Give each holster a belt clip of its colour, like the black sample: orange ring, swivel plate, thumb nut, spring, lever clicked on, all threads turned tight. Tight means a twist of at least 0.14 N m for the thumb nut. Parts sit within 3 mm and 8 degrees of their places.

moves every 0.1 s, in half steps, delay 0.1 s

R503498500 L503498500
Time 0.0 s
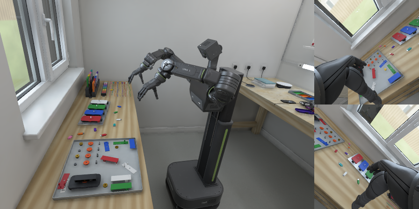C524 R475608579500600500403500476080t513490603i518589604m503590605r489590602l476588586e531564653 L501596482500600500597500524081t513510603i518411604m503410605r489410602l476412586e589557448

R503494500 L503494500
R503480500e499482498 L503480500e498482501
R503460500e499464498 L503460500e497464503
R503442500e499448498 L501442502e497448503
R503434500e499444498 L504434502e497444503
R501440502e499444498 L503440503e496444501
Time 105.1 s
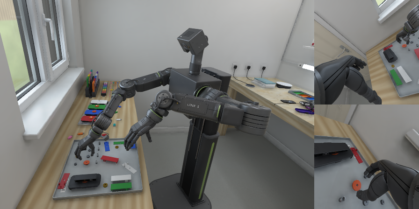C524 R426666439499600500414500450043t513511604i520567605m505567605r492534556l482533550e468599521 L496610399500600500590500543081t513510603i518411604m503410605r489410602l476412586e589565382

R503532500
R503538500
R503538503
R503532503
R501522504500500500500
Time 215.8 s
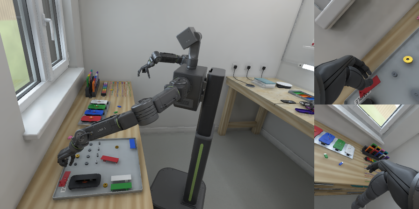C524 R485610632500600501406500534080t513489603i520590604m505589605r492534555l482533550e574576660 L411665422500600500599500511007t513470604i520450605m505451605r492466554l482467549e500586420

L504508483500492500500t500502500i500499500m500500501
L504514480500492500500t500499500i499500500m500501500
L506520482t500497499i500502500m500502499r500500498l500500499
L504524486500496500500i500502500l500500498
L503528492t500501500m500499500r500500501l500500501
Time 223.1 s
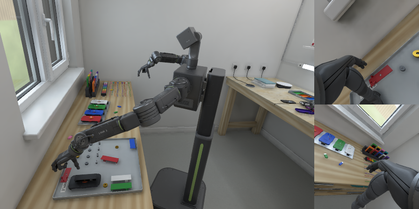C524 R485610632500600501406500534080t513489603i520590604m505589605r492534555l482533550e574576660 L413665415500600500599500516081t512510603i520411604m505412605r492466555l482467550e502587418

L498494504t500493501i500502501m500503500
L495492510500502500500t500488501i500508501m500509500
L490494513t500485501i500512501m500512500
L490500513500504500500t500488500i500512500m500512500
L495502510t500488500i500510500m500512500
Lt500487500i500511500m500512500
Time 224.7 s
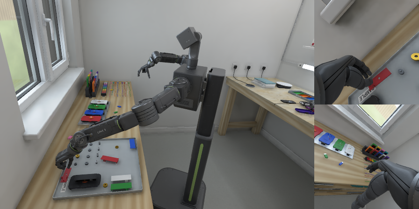C524 R485610632500600501406500534080t513489603i520590604m505589605r492534555l482533550e574576660 L411665417500600500599500514006t512470605i520451605m505451605r492466555l482467550e501587419

L503504500
L503514500
L503528500
L501540502t500501500
L503542500
L502538499
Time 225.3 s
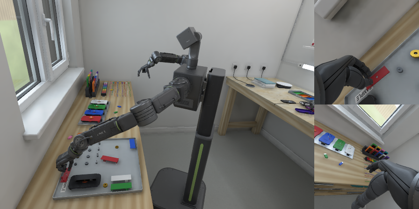C524 R485610632500600501406500534080t513489603i520590604m505589605r492534555l482533550e574576660 L411670417500600500599500514006t513470605i520451606m505451605r492466555l482467550e499588420

L502528499
L503518500
L501510502
L501510502
hold
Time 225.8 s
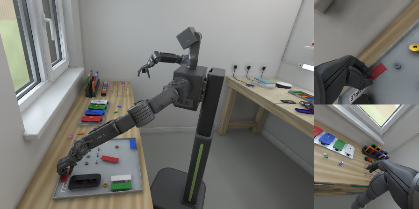C524 R485610632500600501406500534080t513489603i520590604m505589605r492534555l482533550e574576660 L411675417500600500599500514006t512470605i520451606m505451605r492466555l482467550e497590422

hold
L501500504
L502500509
L500500513e491494505
L500498516m500498501
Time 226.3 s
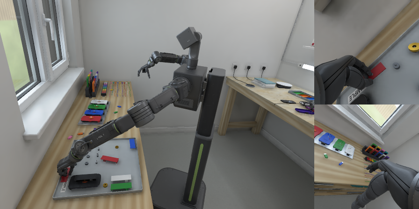C524 R485610632500600501406500534080t513489603i520590604m505589605r492534555l482533550e574576660 L411676418500600500599500514006t512470605i520452606m505452605r492466555l482467550e496591423

L500498513
L501496510i501499500m500497501
L501488504t500506500i500493500m500491500
L501478502t500512500i500488500m500484500
L502470499t500515500i500485500m499478499
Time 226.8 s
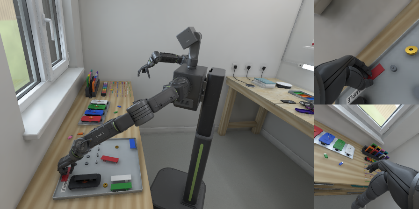C524 R485610632500600501406500534080t513489603i520590604m505589605r492534555l482533550e574576660 L411675420500600500599500514013t512473605i520448606m505448605r492466555l482467550e496589423

L502464496m500488500
L501460492m500496500
L498460488m500502501
L499468483m500503500
L497476481
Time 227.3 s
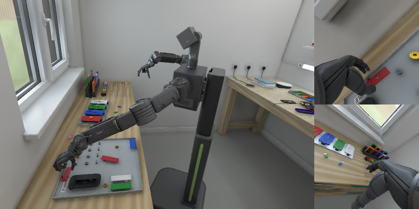C524 R485610632500600501406500534080t513489603i520590604m505589605r492534555l482533550e574576660 L410668418500600500599500514040t512486605i520435606m505433605r492466555l482467550e498587421

L497482481
L497488484
L498492488
hold
hold
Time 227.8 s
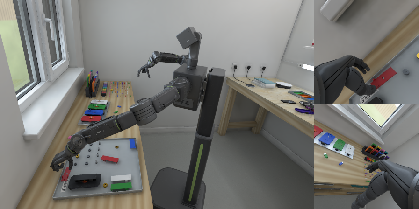C524 R485610632500600501406500534080t513489603i520590604m505589605r492534555l482533550e574576660 L409666415500600500599500514039t512487605i520435606m505435605r492466555l482467550e499587421

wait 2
Lt500501500i499498500m500502500
Lt500507501i498491501m499512494
Lt500516500i495483500m499522481
Lt500520499i495480498m500525468
Lt500517498i495486497m501515466
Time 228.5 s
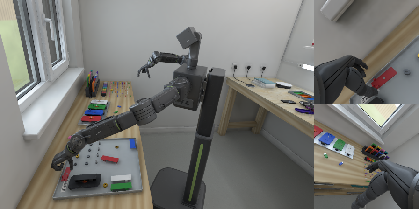C524 R485610632500600501406500534080t513489603i520590604m505589605r492534555l482533550e574576660 L409665414500600500599500514048t512498605i517421606m504453591r492466555l482467550e499587421

Li497493498
Lm501501493
Lm500500497
hold
Lt500494502i500507502
L508494501t500488501i500513501
L513490502t500485501i500515501
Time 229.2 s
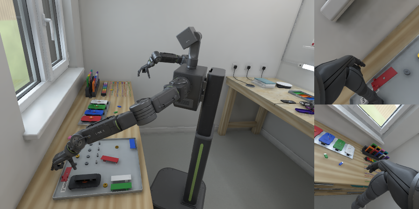C524 R485610632500600501406500534080t513489603i520590604m505589605r492534555l482533550e574576660 L409665415500600500599500514059t512509604i513413604m505463562r492466555l482467550e499587421

L517492501t500489500i500512500
L520498502t500491500i500512500
L517500501t500488500i500512500
Lt500489500i500512500
Lt500491500i500512500
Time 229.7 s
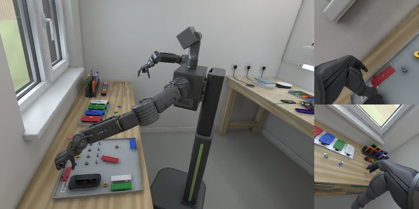C524 R485610632500600501406500534080t513489603i520590604m505589605r492534555l482533550e574576660 L412665415500600500599500514028t512490605i513435605m505463562r492466555l482467550e501586419

Lt500491500i500505500
Lt500490500i500506500
Lt500497499i500505499
Lt500499500i500503500
Lt500498500i500501500
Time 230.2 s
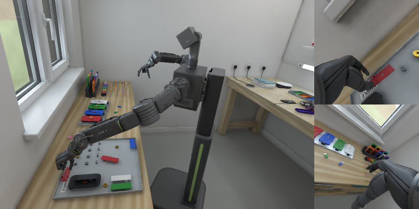C524 R485610632500600501406500534080t513489603i520590604m505589605r492534555l482533550e574576660 L412665415500600500599500514008t512476605i513447605m505463562r492466555l482467550e502586419

L502502499t501500500
L502506496t500498500i500502500
L503510495t500498500i500501500
L503514495i500499500
L505520496i500499500
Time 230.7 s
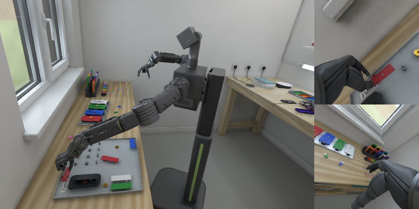C524 R485610632500600501406500534080t513489603i520590604m505589605r492534555l482533550e574576660 L412666414500600500599500514006t513475605i513449605m505463562r492466555l482467550e501587419

L503524497
L502530499
L502534499
L502532499
L503526500
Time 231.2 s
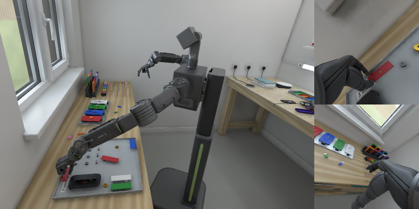C524 R485610632500600501406500534080t513489603i520590604m505589605r492534555l482533550e574576660 L412671413500600500599500514006t513474605i513448605m505463562r492466555l482467550e499588421

L503518500
L501510502
hold
hold
hold
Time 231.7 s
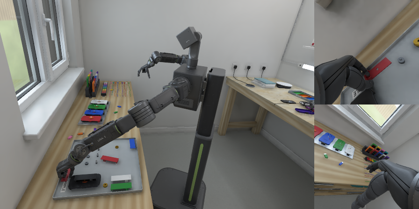C524 R485610632500600501406500534080t513489603i520590604m505589605r492534555l482533550e574576660 L412676413500600500599500514006t513474605i513448605m505463562r492466555l482467550e497590422

L503498500t500495500i500504500
Lt500494500i500505500
Lt500494500i501506500
Lt500494500i501506500
Lt500494500i501506500
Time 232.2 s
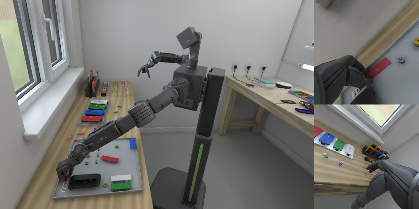C524 R485610632500600501406500534080t513489603i520590604m505589605r492534555l482533550e574576660 L412676413500600500599500514000t513468605i514453606m505463562r492466555l482467550e497590422

L501492502t500495498i500505498
L501486502t501491496i501509496m500500498r500500498l501500498
L501472502t501489495i502511495m500500497
L503458500i502510496r500500497l501500498
L504438502t501489496i502511496m500500497l501500498
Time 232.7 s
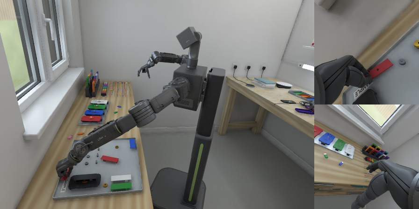C524 R485610632500600501406500534080t513489603i520590604m505589605r492534555l482533550e574576660 L412673413500600500599500514000t513466604i514455605m505463560r492466554l482467548e498589422

L503424500r500500498
L503418500m500500497r500500498l500500498
L503428500
L504452502m500500497r500500498l500500498
L501474502
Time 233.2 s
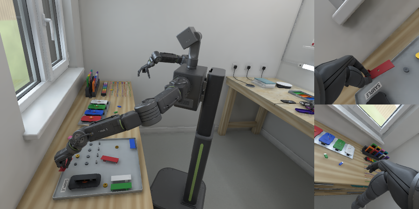C524 R485610632500600501406500534080t513489603i520590604m505589605r492534555l482533550e574576660 L412659413500600500599500514000t512466604i514455606m505463556r492467551l482467546e504586418

L501490502t502489497m501500498r500500498l500499498
hold
Lt502489496m500499498r500499499
hold
B500500495
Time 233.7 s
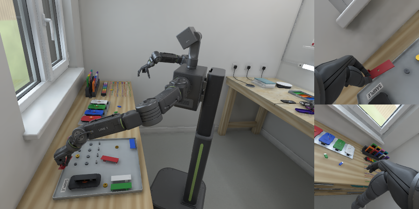C524 R485610632500600501406500534080t513489603i520590604m505589605r492534555l482533550e574576660 L412657413500600500599500514000t512466605i514455606m505462553r492466548l482466543e505585417

Lr500499499l500499499 B500500484
B500500468
B500500454
B501501442
Lt503490496r499499499 B501501433
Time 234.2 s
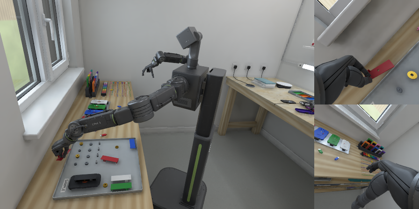C524 R496610641500600501410500544080t513489603i520590604m505589605r492534555l482533550e584576660 L401658430500600500600500504000t512466604i514455606m505462553r492465547l482465543e496585423

B501501427
B500500425
B500500426
B500500430
B501501437
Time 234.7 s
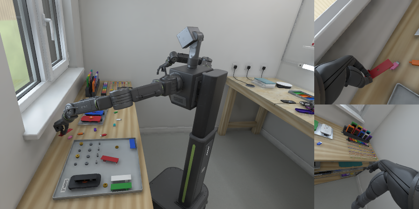C524 R528610657500600500424500566080t513489603i520590604m505589605r492534555l482533550e617576653 L382657479500600500597500478000t513466604i514455606m505462553r491464547l482465542e471585447

B501501447
B501500460
B500500475
hold
hold
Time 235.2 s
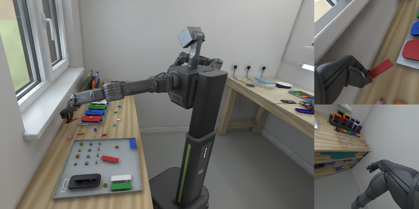C524 R547610663500600500435500576080t513489603i520590604m505589605r492534555l482533550e638576644 L376657509500600500593500463000t513466604i514455606m505462553r491464547l482465542e458585466

hold
hold
hold
hold
hold
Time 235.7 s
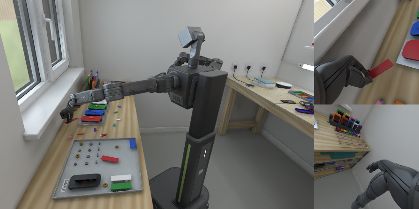C524 R547610663500600500435500576080t513489603i520590604m505589605r492534555l482533550e638576644 L376657508500600500593500463000t513466604i514455606m505462553r491464547l482465542e458585466

L504496502500502500500
L507492515500512500500
L514486532500526500500
L525484557500544500500
L532484578500558500500
L538490591500568500500
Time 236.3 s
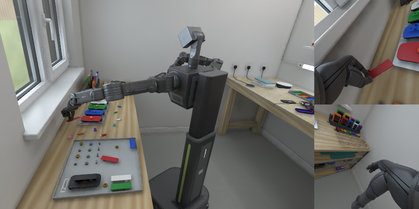C524 R547610663500600500435500576080t513489603i520590604m505589605r492534555l482533550e638576644 L378656513500600500588500453000t513466604i514455606m505462553r491464547l482465542e458585466

L539494595500570500500
L539500595503572500500
L539504595503572500500
L540512590502570499500
L536520582500564500500
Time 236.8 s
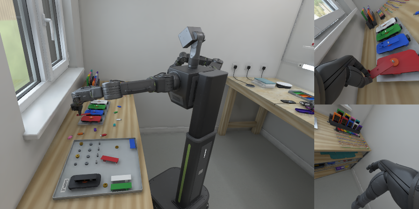C524 R547610663500600500435500576080t513489603i520590604m505589605r492534555l482533550e638576644 L385655532500600500556500417000t513466604i514455606m505462553r491464547l482465542e455586473

L528526563500550500500
L519528541500534500500
L511518522
hold
L504502502501502502500
